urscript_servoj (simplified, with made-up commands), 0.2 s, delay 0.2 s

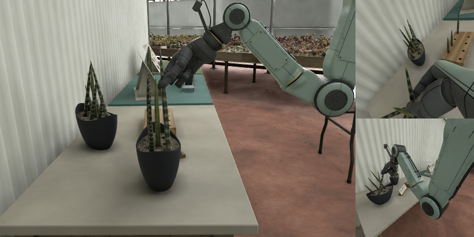R joints -7 6 130 2 -90 83, 604 119 285, 41 68 -60, 61 -70 -37, 0, tips 21 45 148, 22 68 150, 8 54 77, -14 52 68. Torso joints 765. Base. Camera 360 927 437, 24 -93 -29, -97 -24 -2
servoj([-0.1289, 0.0965, 2.2694, 0.0346, -1.5770, 1.4402])
rq_move(255)
set_thumb([0.021, 0.045, 0.148])
set_index([0.022, 0.068, 0.150])
set_middle([0.008, 0.054, 0.077])
set_ring([-0.014, 0.052, 0.068])
set_torso([0.765])
set_base([0.000, 0.000, 0.0000])

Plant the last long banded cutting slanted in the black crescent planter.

servoj([-0.1542, 0.0573, 2.2413, 0.0166, -1.5080, 1.4571])
set_thumb([0.023, 0.055, 0.145])
set_index([0.023, 0.058, 0.146])
set_middle([0.008, 0.053, 0.076])
set_base([0.000, 0.000, -0.0001])
